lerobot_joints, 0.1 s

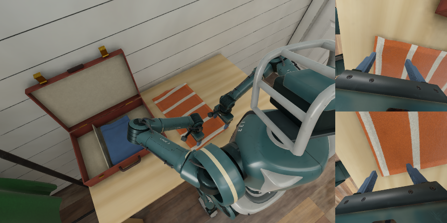R joints 83 31 -118 118 68 -66 1, 323 -100 54, 0 0 -100, 100 4 0, 81. L joints 86 28 -122 119 -112 63 10, 318 97 55, 1 0 -100, 100 4 1, 81. Torso joints 461. Base. Camera -14 360 1006, 51 -20 -84, -49 -87 -9
{"right_j1.pos": 82.8, "right_j2.pos": 30.8, "right_j3.pos": -118.1, "right_j4.pos": 118.2, "right_j5.pos": 67.8, "right_j6.pos": -65.5, "right_j7.pos": 1.5, "right_grip.pos": 74, "left_j1.pos": 86.3, "left_j2.pos": 28.0, "left_j3.pos": -122.1, "left_j4.pos": 119.1, "left_j5.pos": -111.8, "left_j6.pos": 63.0, "left_j7.pos": 9.6, "left_grip.pos": 73, "t1.pos": 461.2, "forward.pos": 0.0, "left.pos": 0.0, "turn_left.pos": 0.0}

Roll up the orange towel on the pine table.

{"right_j1.pos": 81.0, "right_j2.pos": 28.7, "right_j3.pos": -118.7, "right_j4.pos": 115.0, "right_j5.pos": 66.8, "right_j6.pos": -64.1, "right_j7.pos": -0.2, "right_grip.pos": 74, "left_j1.pos": 83.5, "left_j2.pos": 27.0, "left_j3.pos": -122.9, "left_j4.pos": 117.5, "left_j5.pos": -114.5, "left_j6.pos": 62.3, "left_j7.pos": 12.2, "left_grip.pos": 73, "t1.pos": 462.5, "forward.pos": 0.0, "left.pos": 0.2, "turn_left.pos": 0.0}
